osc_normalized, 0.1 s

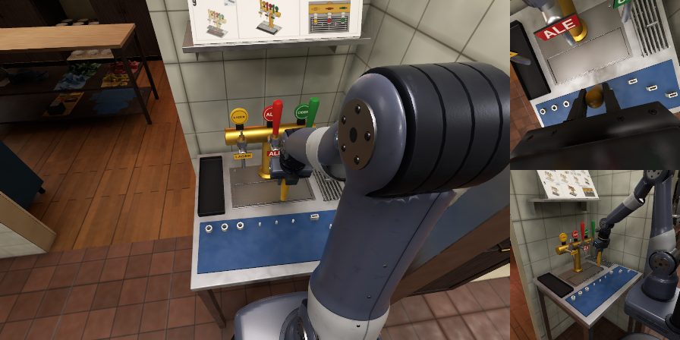R 468 -14 200, 31 -3 -95, -8 -100 1, 29. Base. Head -8 47. Camera 19 143 756, 67 -9 -74, -13 -99 0

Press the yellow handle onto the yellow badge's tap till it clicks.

[0.056, 0.058, 0.116, 0.005, 0.000, 0.022, 0.61, 0.000, 0.000, 0.000, 0.000, 0.000]
